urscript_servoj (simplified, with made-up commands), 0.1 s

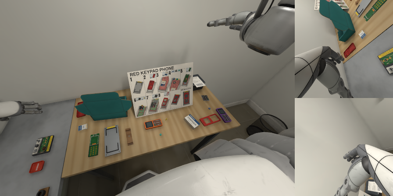R joints -55 94 85 139 -135 84 -21, 459 -490 1327, 97 3 -23, 2 -100 -3, 104, tips 9 -10 133, 25 112 135, 7 113 135, -11 113 131. L joints 46 85 -57 111 90 -37 -57, 639 414 977, 47 20 -86, -18 97 13, 104, tips 9 10 133, 25 -112 135, 7 -113 135, -11 -113 131. Torso joints 759. Base. Head -24 49. Camera 124 -31 1454, 59 -26 -76, -40 -92 0
right: servoj([-0.9634, 1.6337, 1.4823, 2.4292, -2.3631, 1.4576, -0.3698])
right: rq_move(0)
right: set_thumb([0.009, -0.010, 0.133])
right: set_index([0.025, 0.112, 0.135])
right: set_middle([0.007, 0.113, 0.135])
right: set_ring([-0.011, 0.113, 0.131])
left: servoj([0.8049, 1.4790, -0.9880, 1.9378, 1.5777, -0.6478, -0.9888])
left: rq_move(0)
left: set_thumb([0.009, 0.010, 0.133])
left: set_index([0.025, -0.112, 0.135])
left: set_middle([0.007, -0.113, 0.135])
left: set_ring([-0.011, -0.113, 0.131])
set_torso([0.759])
set_base([0.000, 0.000, 0.0000])
set_head([-0.4137, 0.8634])

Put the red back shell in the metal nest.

left: servoj([0.8031, 1.4797, -0.9842, 1.9317, 1.6145, -0.6616, -0.9952])
